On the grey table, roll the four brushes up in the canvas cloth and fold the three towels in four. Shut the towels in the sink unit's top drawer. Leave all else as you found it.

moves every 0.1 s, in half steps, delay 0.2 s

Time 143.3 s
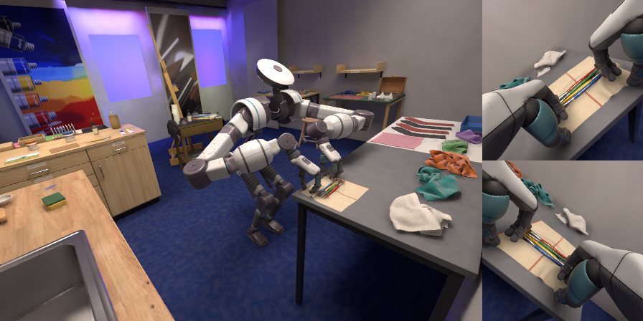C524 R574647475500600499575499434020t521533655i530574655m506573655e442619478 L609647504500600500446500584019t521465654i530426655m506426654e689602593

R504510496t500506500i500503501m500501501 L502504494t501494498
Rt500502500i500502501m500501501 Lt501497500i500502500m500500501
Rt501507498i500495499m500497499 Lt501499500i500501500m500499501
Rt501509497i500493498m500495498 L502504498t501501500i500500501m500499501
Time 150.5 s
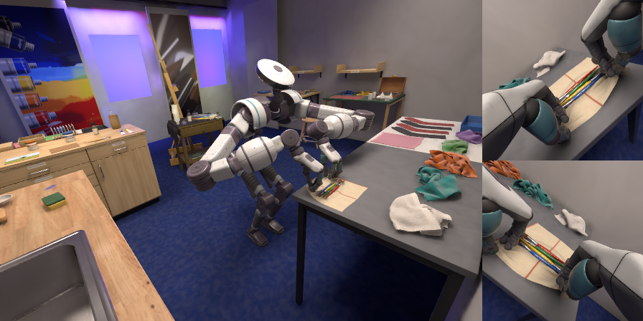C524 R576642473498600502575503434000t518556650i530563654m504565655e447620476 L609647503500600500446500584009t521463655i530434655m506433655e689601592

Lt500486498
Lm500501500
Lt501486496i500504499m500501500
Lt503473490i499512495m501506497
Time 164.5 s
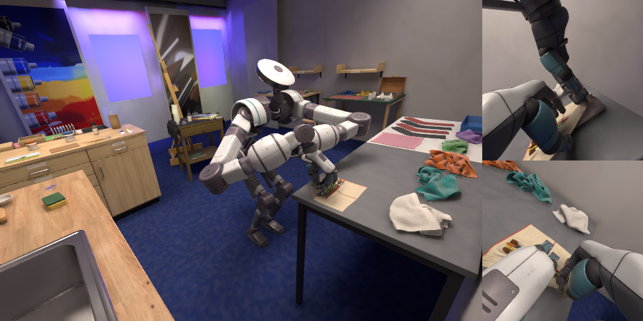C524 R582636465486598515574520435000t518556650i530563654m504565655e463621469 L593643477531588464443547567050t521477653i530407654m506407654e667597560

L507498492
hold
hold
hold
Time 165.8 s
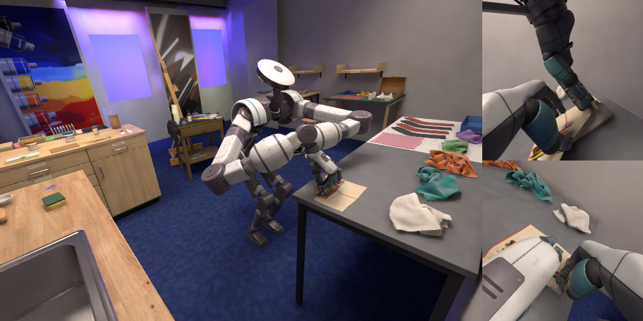C524 R583636464485597518573523436000t518556650i530563654m504565655e466622468 L597639475531588464443547567050t521477653i530407654m506407654e669595561

R507500492502500502500 L508482499
R507500492504500502500 L508482497
R509502491504500502500 L510484497
R509502491504500504500 L512486495
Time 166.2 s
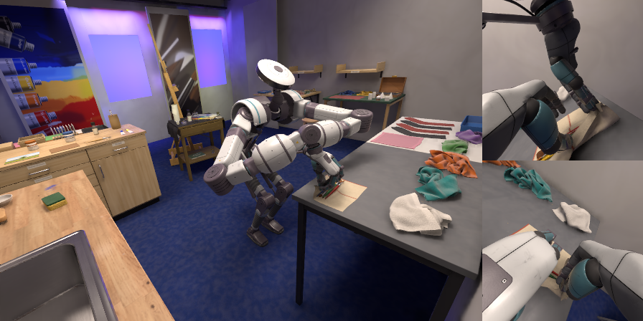C524 R584636462483596520573526437000t518556650i530563654m504565655e468622467 L598636475530588464442547567050t521477653i530407654m506407654e670593562

R509504491 L514490495e506488506
R509504491502500502500 L515492493e508486507
R507506490502500502500 L515492491
R507506490504500502500 L515494489
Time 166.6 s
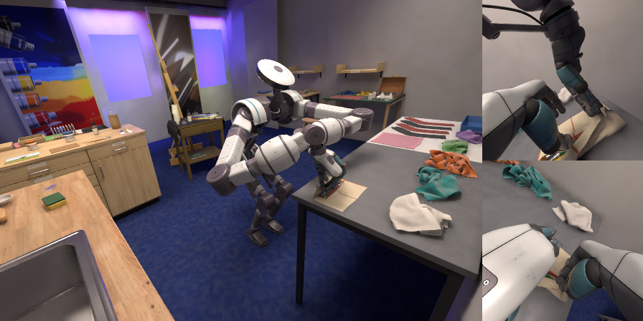C524 R586636460480595523572530437000t518556650i530563654m504565655e472622466 L601633474531588464442547567050t521477653i530407654m506407654e671591563

R507506490504500502500 L517496489
R507506492502500502500 L515498491
R504506494502500502500 L511498493
R504504496 L506498494
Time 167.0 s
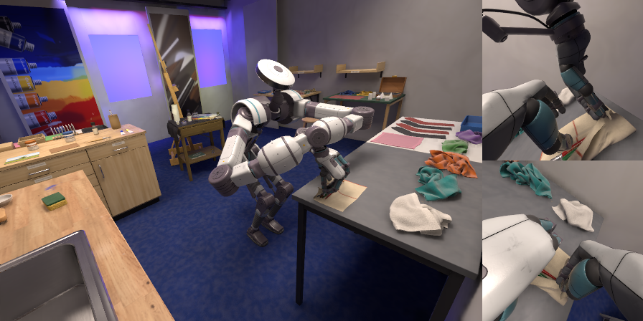C524 R587638458479595525572532438000t518556650i530563654m504565655e474623466 L604631472531588464443547567050t521477653i530407654m506407654e673590565

L504500494
hold
R500500500 L502500500
hold
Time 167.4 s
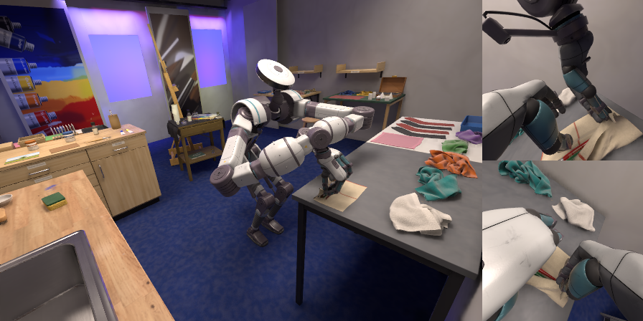C524 R588638458478594526571534438000t518556650i530563654m504565655e476623466 L606631470531588464442547567050t521477653i530407654m506407654e674590566

hold
hold
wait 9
L504500504
L507498513502500500500
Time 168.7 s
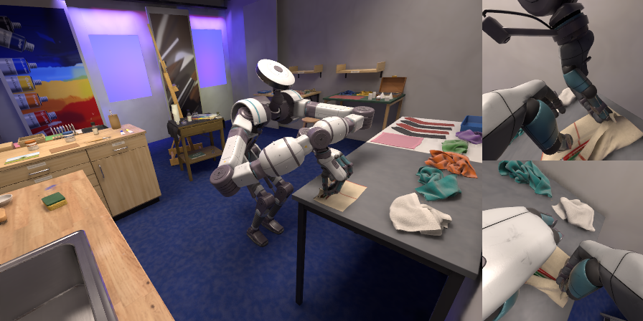C524 R588638458478594526571533438000t518556650i530563654m504565655e475623466 L606631470531588464443547567050t521477653i530407654m506407654e674590566

L513498521502500502500e515492517
R500500500 L516498529502500502500
L519498537504500504500
L523498544506500504500
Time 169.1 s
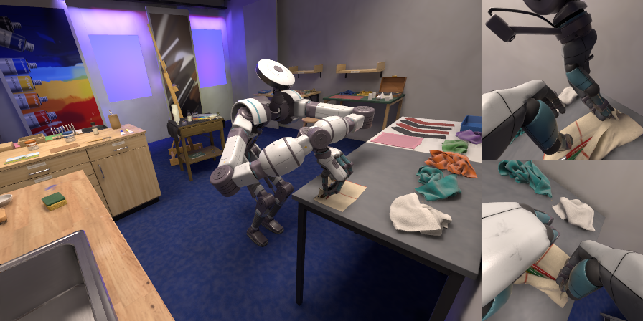C524 R588638458478594526571533438000t518556650i530563654m504565655e475623466 L607631473530589465442546567050t521477653i530407654m506407654e675589568

L521498548506500504500e527496538
L517498545508500505500e524494534
L509498537511498509500e516498525
Rt508527487 L502502530513496513500e511506517
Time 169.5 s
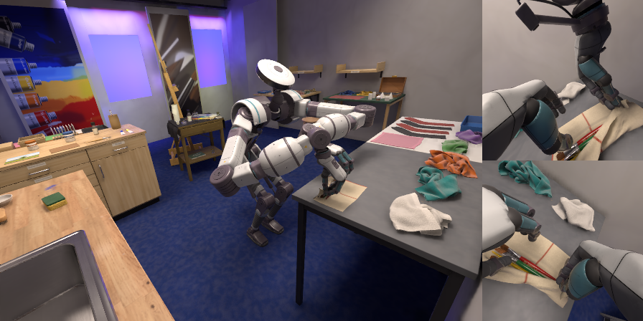C524 R588638458478594526571533438000t518556650i530563654m504565655e475623466 L612631481527590467441543569050t521477653i530407654m506407654e681589575

L498504524513496513500
L498506524515496513500
L498506522515496513500
L496508522515496513500e505504508
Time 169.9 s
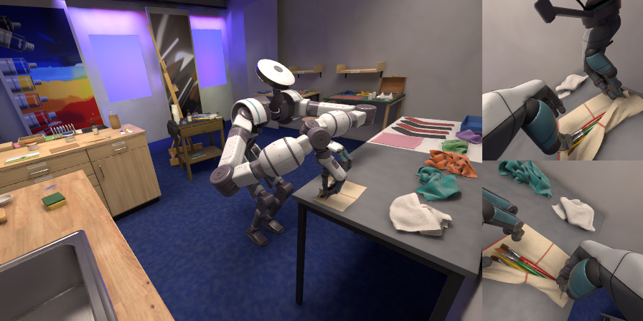C524 R588639457478594526571534438000t518556650i530563654m504565655e475623466 L612631489520595476437531571050t521477653i530407654m506407654e684590580

L495510520515496513500e504486504
L493510518513496513500e504468502
L493510516511496511500e504468502
L493510514511498509500e504474502
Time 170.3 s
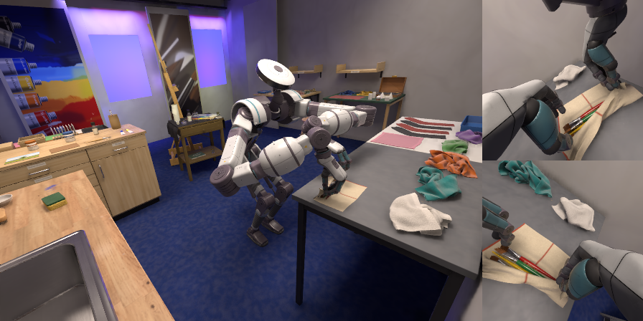C524 R588638458478594526571533438000t518556650i530563654m504565655e475623466 L611633494512598486433519572050t521477653i530407654m506407654e685590581

L495508510510498507500e498478498
L498506506506498504500e498480498
hold
hold
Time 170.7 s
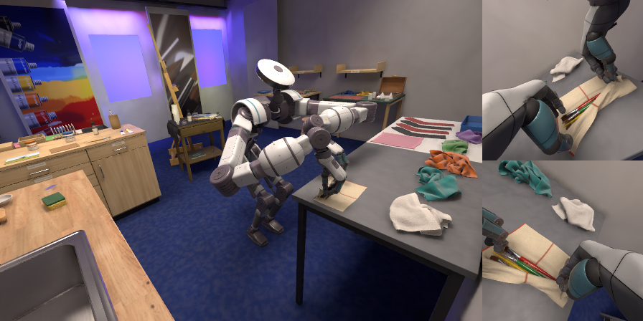C524 R588638458478594526571534438000t518556650i530563654m504565655e475623466 L609635497505600494430508571050t521477653i530407654m506407654e685583581

hold
Lt500499500i500501500m500502500
L500502502502502502500t500495500i500504500m500505500
L500502504502504502500
L500502506502506500500t500496500i500504500m500505500
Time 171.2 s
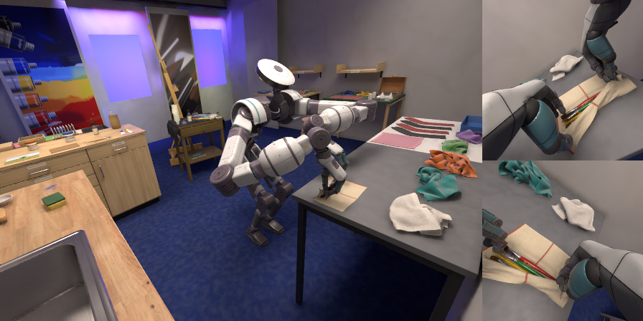C524 R588638458478594526571534438000t518557650i530563654m504565655e475623466 L609635497505600495430507571048t521477653i530408654m506408654e685583581

L500502506500508500500t500497500i500503500
L500504506502508502500t501494499i500504499
L500506506502508502500t500501500i500501500
L500508506502508502500t500501500
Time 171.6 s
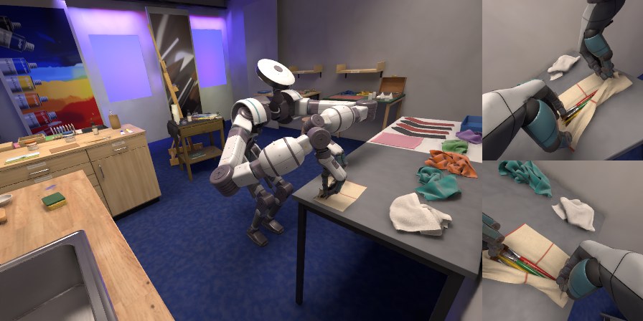C524 R588638458478594526571533438000t518557650i530563654m504565655e475623466 L609636499504600496434505575036t522470653i529414654m506414654e687584584

L500510506502508502500t500493499i500504499m500503499
L500510506502508502500t500500501i501500500m500500501e507498513
L500510506502508500500t500498500i500501500m500501500
L500512506502508500500t500503501i500498501m500498500
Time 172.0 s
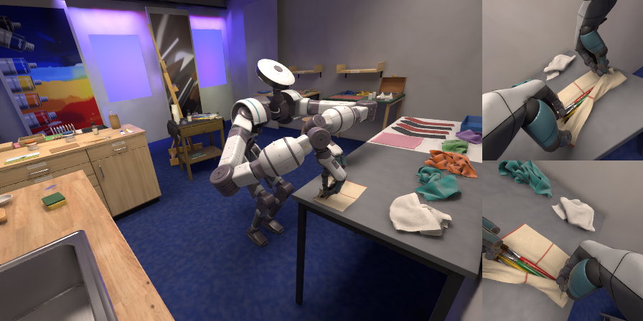C524 R588638458478594526571533438000t518557650i530563654m504565655e475623466 L609638500502600497438504578031t522467652i529416654m506415654e688584586

L500514504502508502500m500499500
L500514504502508502500
L500514504502508502500t500501500
L498514504502508502500
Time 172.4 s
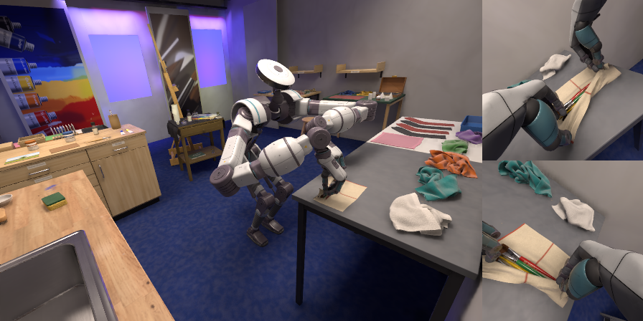C524 R588638458478594526571533438000t518557650i530563654m504565655e475623466 L609641501501600499443502582035t522469653i530414655m506414655e689585588

L498518502
L498522504500502500500
L498522504
L498518502
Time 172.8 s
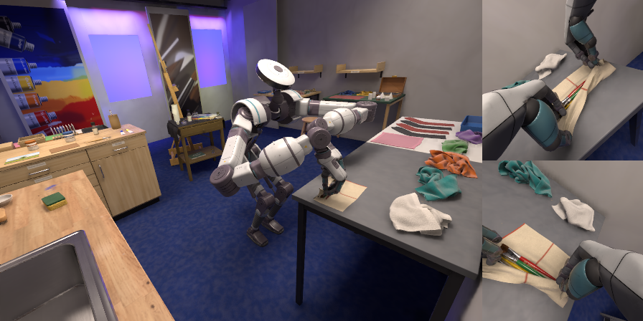C524 R588638458478594526571533438000t518557650i530563654m504565655e475623466 L608644502501600499446501584036t521470653i530414655m506414655e690587590

L498512500
L498508500
hold
L500504500
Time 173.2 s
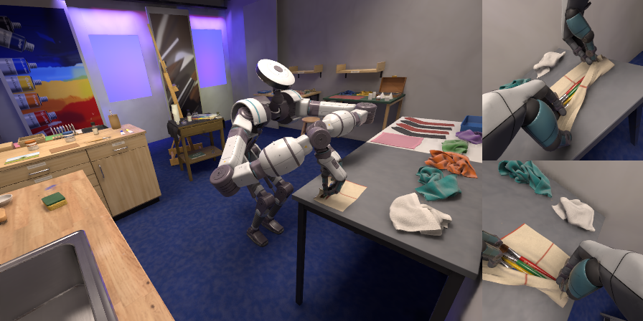C524 R588638458478594526571533438000t518557650i530563654m504565655e475623466 L608647502501600499446501584036t521470653i530414655m506414655e690590590

hold
hold
Lt500498500i500503500m500503500
Lt500495500i500505500m500505500
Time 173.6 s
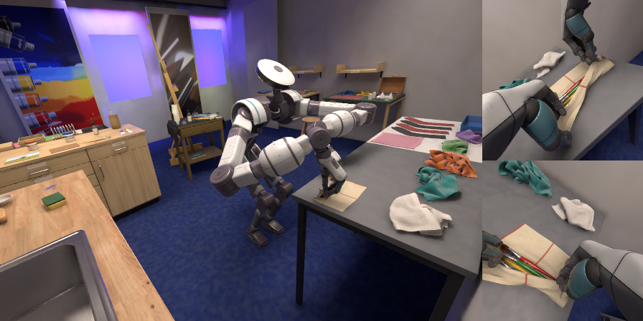C524 R588638458478594526571533438000t518557650i530563654m504565655e475623466 L608647502501600499446501584035t521470653i530414655m506414655e690590590

Li500505500m500505500
Lt500495500i500505500m500505500
Lt500494500i500505500m500505500
Li500505500m500505500
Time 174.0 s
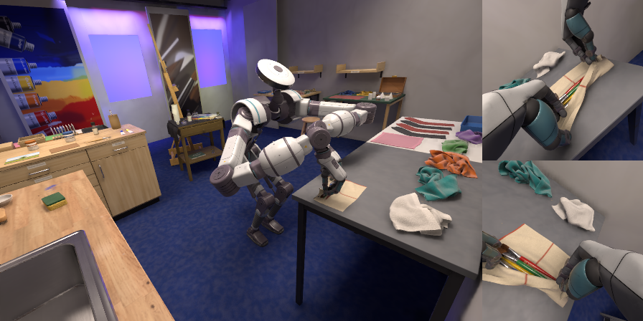C524 R588638458478594526571533438000t518557650i530563654m504565655e475623466 L608647502500600499446501584029t521468654i530419655m506419655e690590590

Lt501492500i500505500m500506500
Lt501491499i500505500m500505500
Lt501490499i500505500m500506500
Lt500491499i500506500m500506500
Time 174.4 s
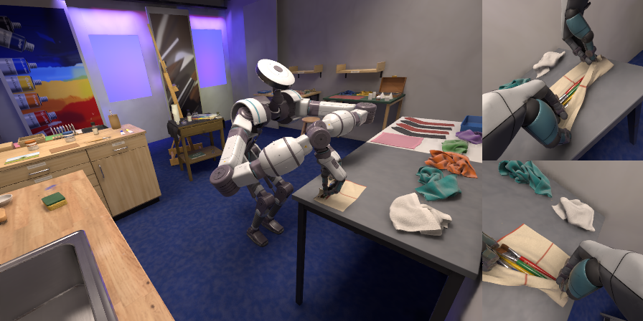C524 R588638458478594526571533438000t518557650i530563654m504565655e475623466 L608647502500600500446501584018t521465654i530426655m506426655e690589590

L502506498t500491499i500506500m500506500
Lt500492499i500506500m500506500
Lt500492499i500506499m500506499
Lt500492499i500506499m500506499
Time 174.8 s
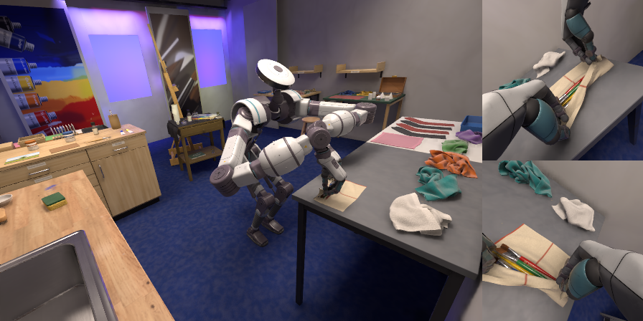C524 R588638458478594526571533438000t518557650i530563654m504565655e475623466 L608647502500600499446501584005t521459654i530433655m506434655e690590590

Lt500492499
Lt500491499m500502500
Lt500492499i500502500
Lt500491499
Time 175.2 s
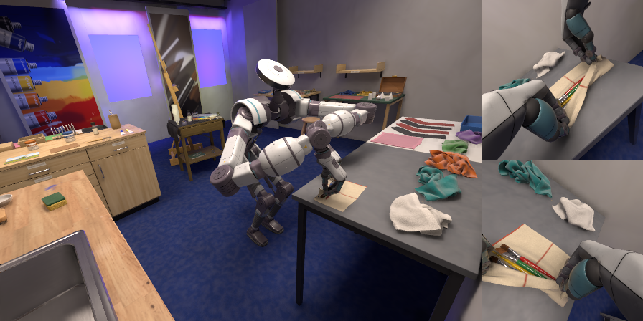C524 R588638458478594526571533438000t518557650i530563654m504565655e475623466 L608647502500600499446501584000t521455654i530438654m506439654e690590590

Lt501493498
Lt501487496i500506498m500503499
Lt502481494i499509497m500505498
Lt502478492i499511495m501506497
Li499511496
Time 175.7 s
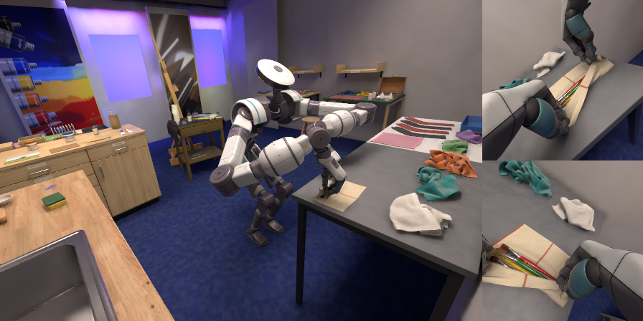C524 R588638458478594526571533438000t518557650i530563654m504565655e475623466 L608647502500600499446501584000t521452654i530440654m506440654e690590590

hold
L504506498t503480493e500494500
L504506496
hold
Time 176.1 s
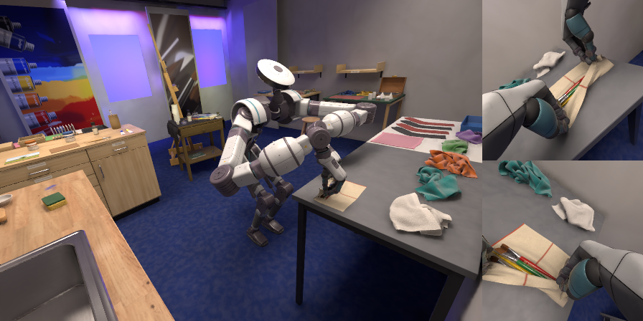C524 R588638458478594526571533438000t518557650i530563654m504565655e475623466 L608647502500600499446501584000t520450654i530439654m506440654e690590590

L504506494
hold
hold
L502506496
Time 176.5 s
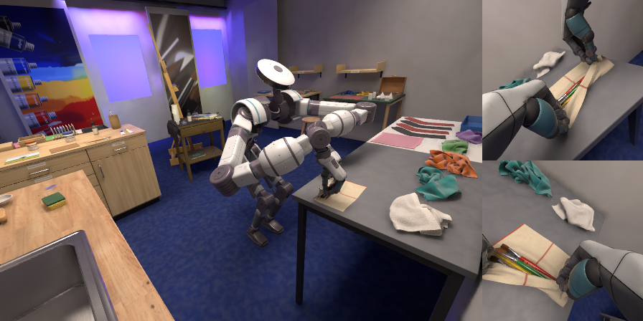C524 R588638458478594526571533438000t518557650i530563654m504565655e475623466 L608647502500600499446501584000t520451654i530439654m506440654e690589590

L504506494
hold
hold
hold
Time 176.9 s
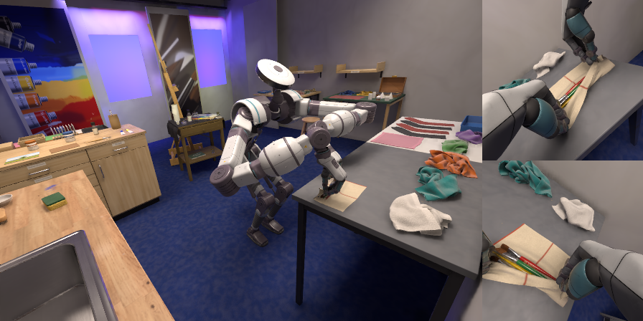C524 R588638458478594526571533438000t518557650i530563654m504565655e475623466 L608647501500600499446501584000t520451654i530439654m506440654e690589590

hold
L502504498
L502500498500500500500
L502496496
L502490498502500502500
L502484498504500502500
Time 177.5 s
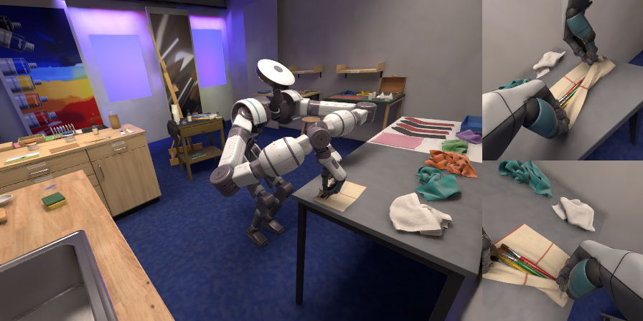C524 R588638457478594526571534438000t518557650i530563654m504565655e475623466 L609647501500600500446500584000t520450654i530439654m506440654e690589590

L502480498504500502500
L502480498504500504500
L502480498504500504500
L506482496506500504500
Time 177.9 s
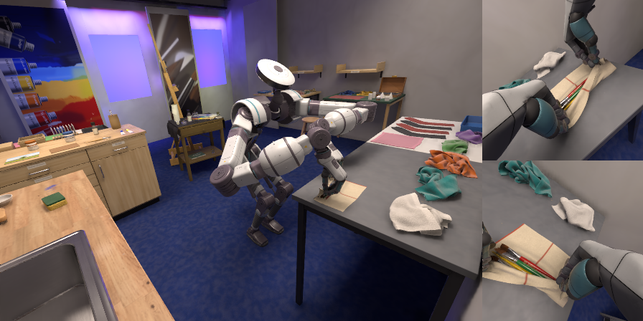C524 R588638458478594526571533438000t518557650i530563654m504565655e475623466 L609643500499600502446498584000t520450654i530439654m506440654e690587590

L508484495506500504500
L511486493506500504500e500486502
L513486493506500504500e502486504
L515488491504500504500e504490506
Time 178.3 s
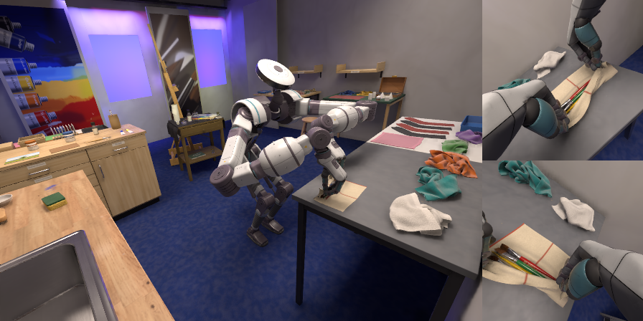C524 R588638458478594526571534438000t518557650i530563654m504565655e475623466 L610640500495600506446492584000t520450654i530439654m506440654e690585591

L515490491504500504500
L513492491504500504500
L513492493
L508496497502500502500
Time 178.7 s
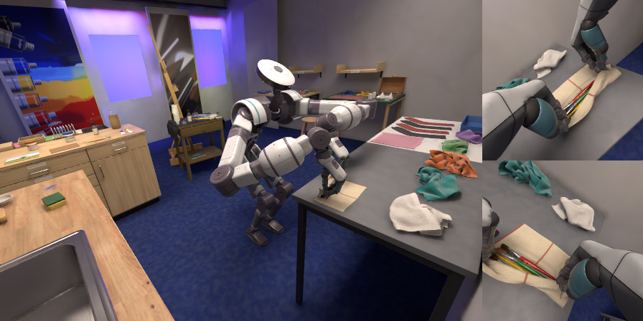C524 R588638458478594526571534438000t518557650i530563654m504565655e475624466 L613637498492599509447488584000t520450654i530439654m506440654e691583592

L506496496
hold
hold
hold
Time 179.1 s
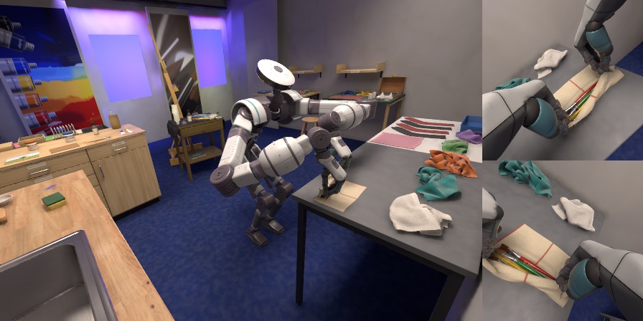C524 R588638458478594526571533438000t518557650i530563654m504565655e475623466 L615636497491599510447487584000t520450654i530439654m506440654e691583592

L500500500502500500500
L502498500
L506498498504500502500
L510496497504500504500
R500498498 L512496495504500504500
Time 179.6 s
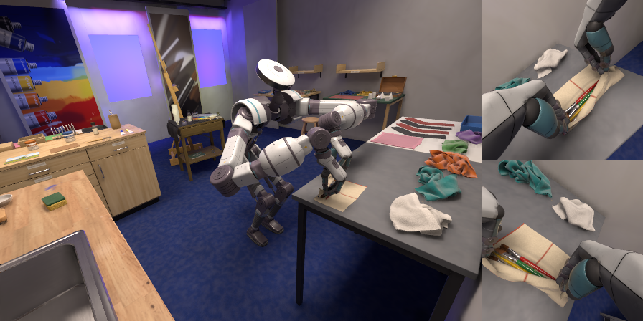C524 R588638458478594526571533438000t518557650i530563654m504565655e475623466 L615636497491599511447486584000t520450654i530439654m506440654e691583592

L512496495506500504500
L513496493506500504500
R500500500 L513496493506500504500
R502498500 L513498493506500504500
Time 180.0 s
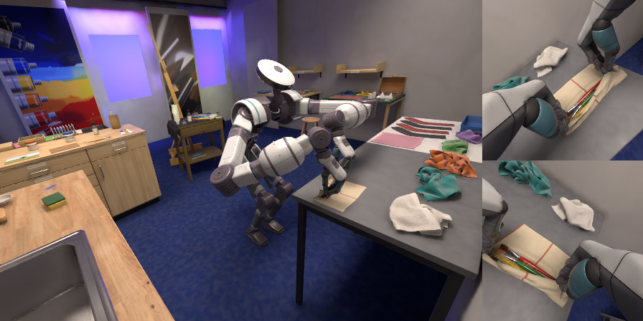C524 R588638457478594526571533438000t518557650i530563654m504565655e475623466 L617635496487598515447481583000t520450654i530439654m506440654e692583593

L513500493506500504500
L513500493504500504500
L515500493504500504500
R500498500 L515502493506500504500e502496504
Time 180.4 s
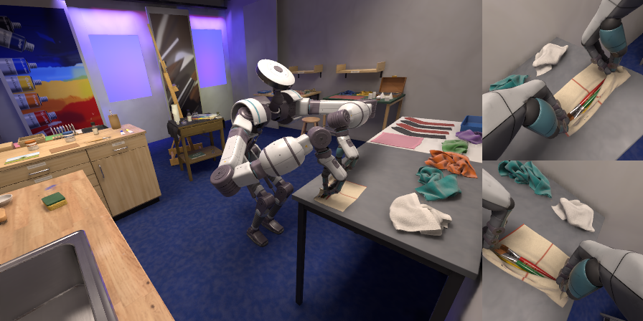C524 R588638457478594526571533438000t518557650i530563654m504565655e476623465 L620635495484597519448475582000t520450654i530439654m506440654e692583593

L513504491506500504500
R500498498 L513504491506500504500
L513506493506500504500
L513504491504500504500
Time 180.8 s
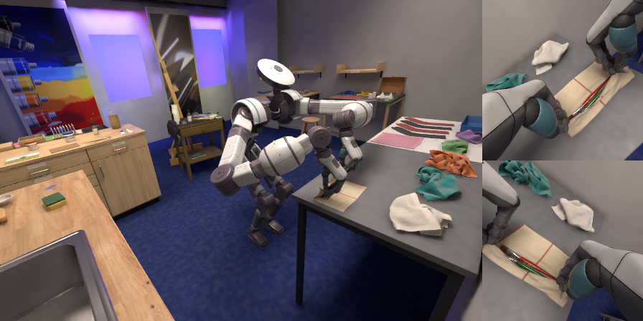C524 R588638457478594526571533438000t518557650i530563654m504565655e476623466 L622635494481596522449471581000t520450654i530439654m506440654e692583594

R500498500 L511504493504500504500
L506502494
L504502496502500502500
hold
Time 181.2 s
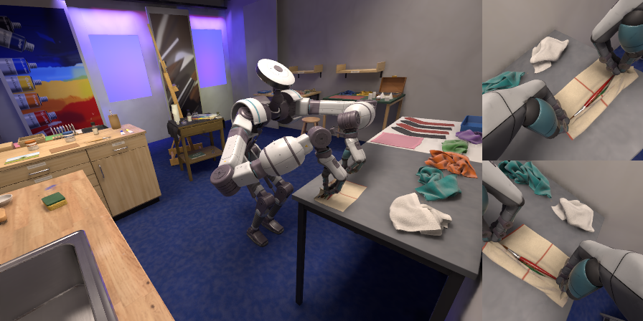C524 R588637457478594526571533438000t518557650i530563654m504565655e476623465 L625636492478594526450467580000t520450654i530439654m506440654e692584593

L502500500
hold
hold
hold
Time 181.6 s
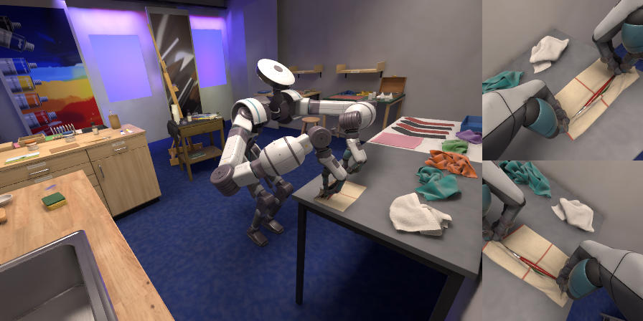C524 R588637457478594526571533438000t518557650i530563654m504565655e476623465 L625636492477594526450466580000t520450654i530439654m506440654e692584593

hold
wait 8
R500500498 L500502498
R502502498 L502502498
R504504496 L504504496500500498500
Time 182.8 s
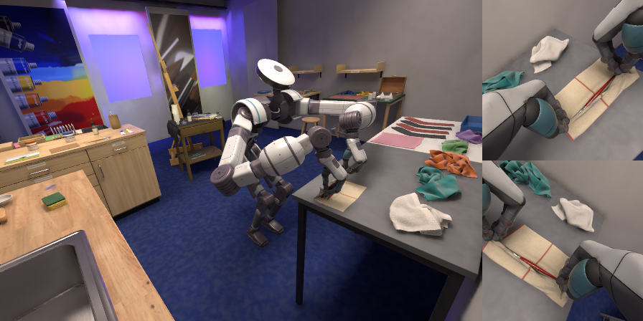C524 R588637457478594526571533438000t518557650i530563654m504565655e476623465 L625636492477594526450466580000t520450654i530439654m506440654e692584593

R504506494498500500500 L506504494498500498500
R505506492498500498500 L509506491
R505508492498500498500 L511508491498500498500
R507508492496500498500 L509510491498500498500
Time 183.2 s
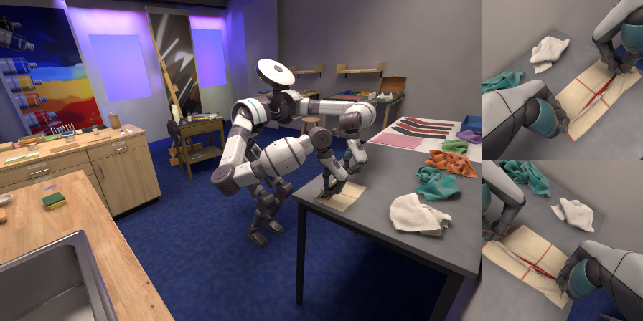C524 R589638456478594525571533438000t518557650i530563654m504565655e476623465 L626637491478594525450467580000t520450654i530439654m506440654e691585593

R506510494496500498500 L507512492496500498500
R504510494496500498500 L507512492496500498500
R504510494496500496500 L507512492496500498500
R504510494496500496500 L507512492496500496500
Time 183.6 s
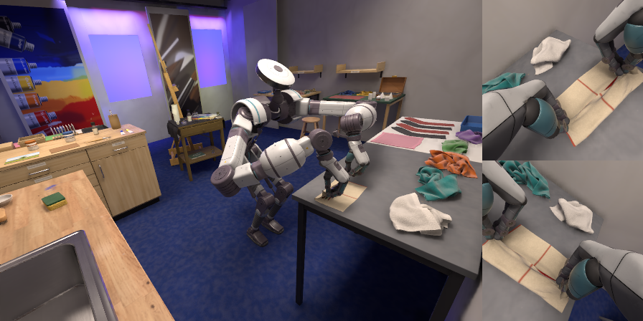C524 R591640455480595523572531438000t518557650i530563654m504565655e476624466 L628639489480595524450469581000t520450654i530439654m506440654e691586593

R504512496496500496500 L504514494496500496500
R502512496 L504512494496500496500e502498502
R502510498498500498500 L502510496496500498500
R502506498498500498500 L502506498
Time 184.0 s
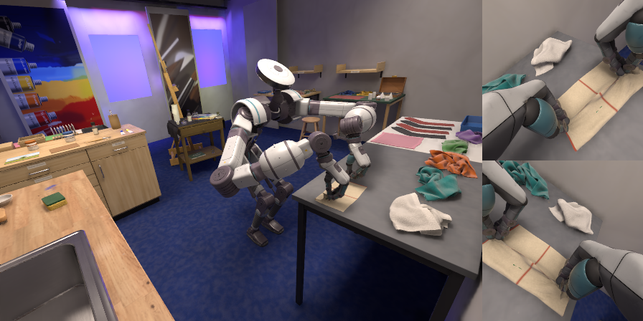C524 R591643453482596521573527437000t518557650i530563654m504565655e475625467 L629642487482596521449473581000t520450654i530439654m506440654e691587593

L502506500
R500502500
hold
hold
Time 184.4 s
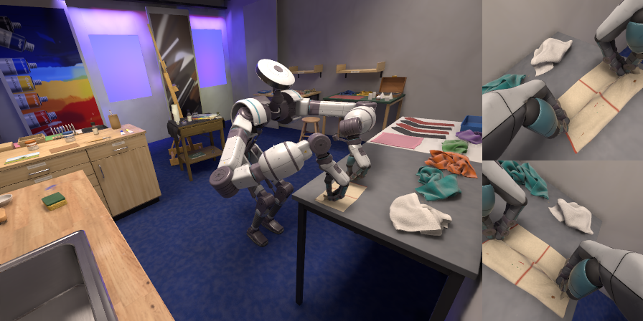C524 R592644453483597520573526437000t518557650i530563654m504565655e474626467 L630643487483596520449474582000t520450654i530439654m506440654e692587594

hold
R500500500498500500500
L500502500498500498500
R500502498498500498500
R500504498498500498500 L502502500498500498500
R500504498496500498500 L502504500496500498500
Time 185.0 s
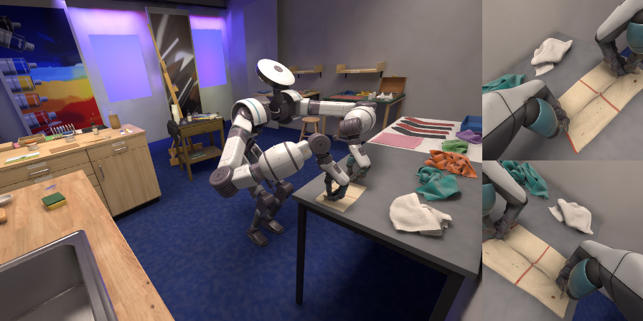C524 R592644453483597519573525436000t518557650i530563654m504565655e474626467 L630644487484597519448475582000t520450654i530439654m506440654e692587594

R500504498496500498500 L502504500496500498500
R500504498496500496500 L502506500496500498500
R500504498 L502504500496500496500
R500504498496500498500 L502506502496500496500
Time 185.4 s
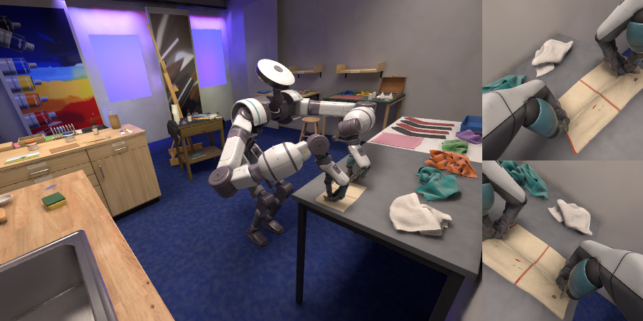C524 R592645453485597517573523436000t518557650i530563654m504565655e473626468 L630644487485597518448477582000t520450654i530439654m506440654e692588594

R500504498496500498500 L502504500496500496500
R500504498496500496500 L504504500
R500504498 L502502500498500498500
R500504498498500498500 L502502500
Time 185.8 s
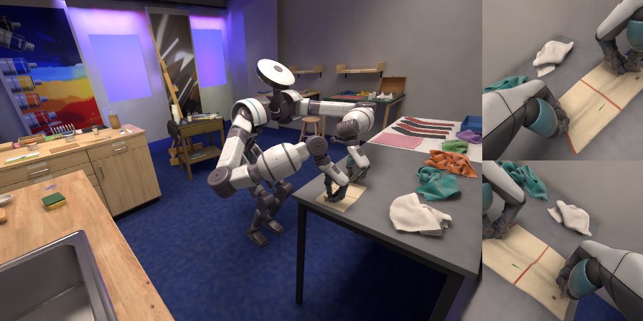C524 R592646452487598515574520436000t518557650i530563654m504565655e471627468 L631645487487598515448481583000t520450654i530439654m506440654e692588595

L502502500498500500500
hold
hold
hold
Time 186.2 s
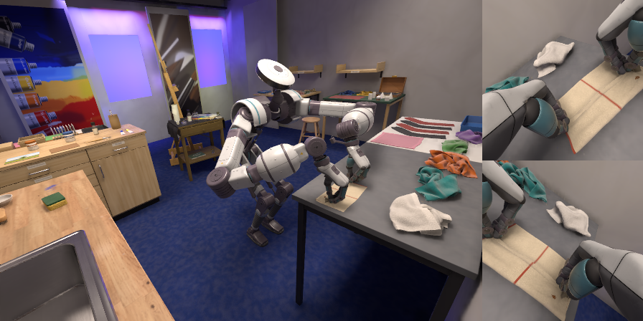C524 R592646452489598513574517435000t518557650i530563654m504565655e470627469 L631646487488598514447482583000t520450654i530439654m506440654e692588595

Lt503481493m500504497
R500500498t506516493i499488494m502494496 Lt502489496i500504498m499499499
R502500496t504495500i500505499m502506499 L502500498t501503498i500491500m499488500
R504498494t503480503i500514501m501514500 L504498494t501514500i500483500m500486500
R504498494t504477503i500515501m501514500 L504498494t501515500i500484501m500485500
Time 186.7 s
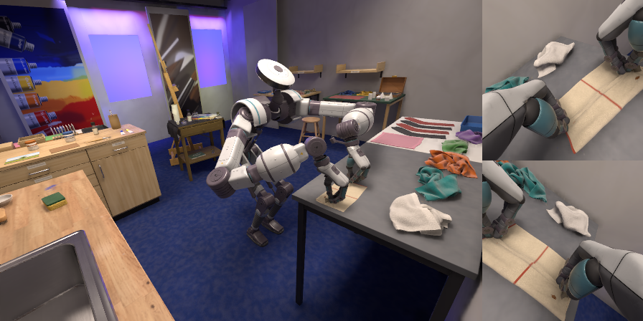C524 R592646452489598513574517435000t518557650i529564654m505566655e470627469 L631646487488598513447482583000t520449653i530437655m506438654e692589596

R504498494i500512501 L504498494t501511501i500489500m500489501
Rt500494501 L504498496
R502500498
Rt500501500m500499500
